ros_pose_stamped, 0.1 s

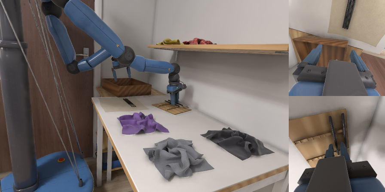R 725 -282 36, 24 3 -97, 96 12 24, 24. L 489 29 148, 25 -4 -97, -96 14 -26, 94. Base. Camera -46 -1047 336, 55 80 -25, 83 -54 8
right_pose: {position: {x: 0.7249, y: -0.2819, z: 0.0359}, orientation: {x: 0.657, y: 0.745, z: 0.090, w: 0.080}}
right_gripper: {position: 0.0236}
left_pose: {position: {x: 0.4889, y: 0.0289, z: 0.1479}, orientation: {x: -0.649, y: 0.750, z: -0.098, w: 0.084}}
left_gripper: {position: 0.0940}
base: {forward: 0.0000, left: 0.0000, turn_left: 0.000}

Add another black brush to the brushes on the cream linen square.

right_pose: {position: {x: 0.7254, y: -0.2819, z: 0.0283}, orientation: {x: 0.657, y: 0.744, z: 0.090, w: 0.080}}
left_pose: {position: {x: 0.4890, y: 0.0288, z: 0.1480}, orientation: {x: -0.649, y: 0.750, z: -0.098, w: 0.084}}
